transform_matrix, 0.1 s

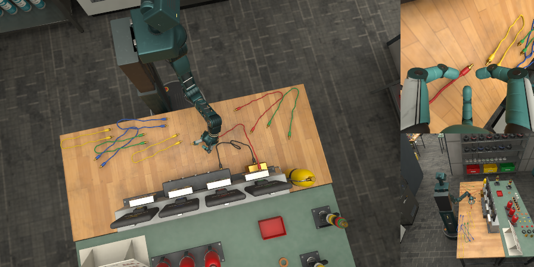R 112 -431 81, -58 -10 -81, -46 86 22, 36, tips 0 -26 136, 23 13 137, -22 13 136. Base. Camera 85 -564 1482, 3 14 -99, 98 -21 0
matrix: -0.679 -0.456 -0.575 0.112 -0.496 0.863 -0.099 -0.431 0.542 0.218 -0.812 0.081; gripper: 0.036; thumb: 0.000 -0.026 0.136; index: 0.023 0.013 0.137; middle: -0.022 0.013 0.136
base: 0.000 0.000 0.000

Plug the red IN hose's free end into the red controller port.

matrix: -0.679 -0.452 -0.578 0.113 -0.498 0.862 -0.089 -0.429 0.539 0.228 -0.811 0.077; gripper: 0.035; middle: -0.022 0.013 0.137
